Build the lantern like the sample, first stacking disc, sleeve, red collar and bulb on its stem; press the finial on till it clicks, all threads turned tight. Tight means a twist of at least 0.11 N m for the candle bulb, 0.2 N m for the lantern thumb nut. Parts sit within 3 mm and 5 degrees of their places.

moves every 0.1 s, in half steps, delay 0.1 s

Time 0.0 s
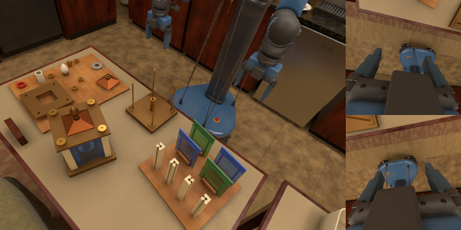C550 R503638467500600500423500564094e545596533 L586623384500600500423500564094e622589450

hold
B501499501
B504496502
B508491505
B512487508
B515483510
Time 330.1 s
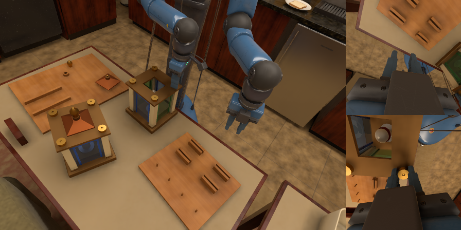C550 R524645407500600500545500590023e489590478 L571638353500600500407500538028e573590432

R500498502500502500515
hold
hold
R500498500500502500500
R498496500
R498480500
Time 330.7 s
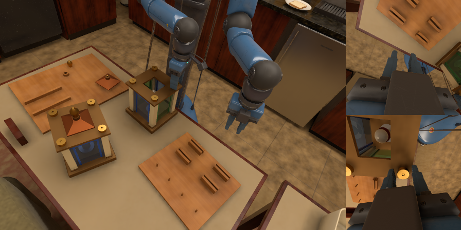C550 R524644407500600501545500589038e489590478 L571638353500600500407500538028e573590432

R491466504
R463468519500502500500
R430480536500504500500
R410492547500504500500
R401500551500504500500
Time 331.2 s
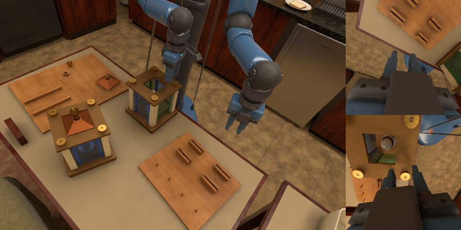C550 R514638412500600500547500588038e482594487 L571638353500600500407500538028e573590432

R397506552500504500500
R399508550500504502503
R399506550500506502500
R399506550
R399508552500504502500
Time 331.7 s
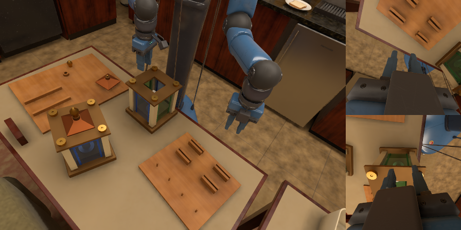C550 R486639426501600500551500586041e474596506 L571638353500600500407500538028e573590432

R399510552500504502500
R401518549500504502500
R404530547500504502500
R415548540500504502500
R430560534500504502500
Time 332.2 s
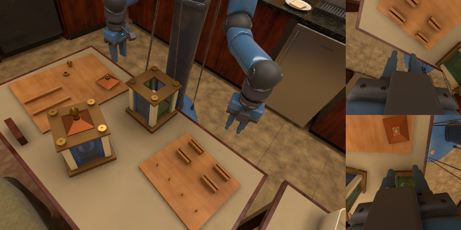C550 R459644440501600500555500584041e477596518 L571638353500600500407500538028e573590432

R447570527
R461576519
R474580512
R485578506
R492562502500502500500
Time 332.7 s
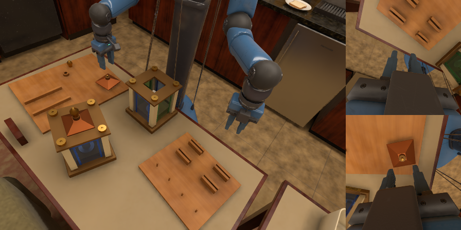C550 R448665446500600500556499583041e478596518 L571638353500600500407500538028e573590432

R498542500
R500520500
hold
R500500502
hold
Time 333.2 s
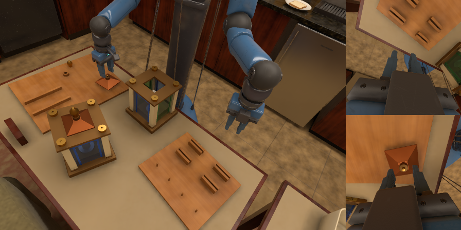C550 R447672446500600500556500583041e478596517 L571638353500600500407500538028e573590432

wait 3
R500500500
hold
hold
R500514500
R500528500
R500532498
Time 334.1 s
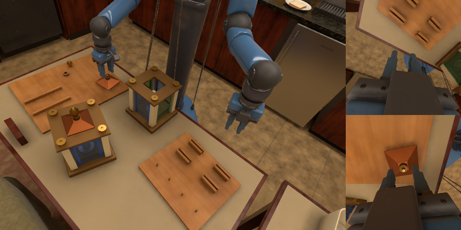C550 R448676446501600500556499583041e478596516 L571638353500600500407500538028e573590432

R500526498498498500500
R500514500
hold
hold
R500498500500500500460
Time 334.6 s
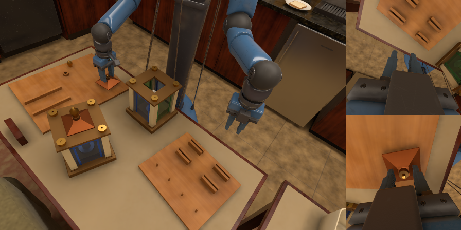C550 R447679446500600500556500583041e477596516 L571638353500600500407500538028e573590432

hold
hold
hold
R500500500
hold
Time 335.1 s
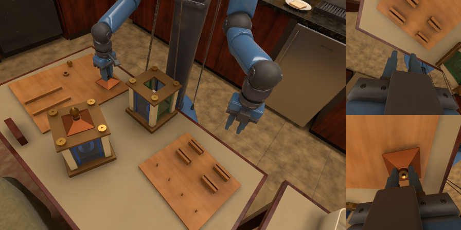C550 R447679446500600500556500583021e477596516 L571638353500600500407500538028e573590432

hold
hold
R502478500
R502454498
R507432494
R515416493498502500500
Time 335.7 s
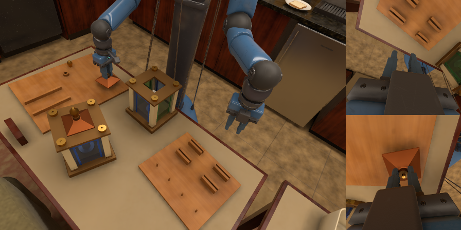C550 R448673445500600500556500583021e478596518 L571638353500600500407500538028e573590432

R524410486
R532414478496500499500
R546414467494500499500
R561412460494502499500
R571418453491502498500
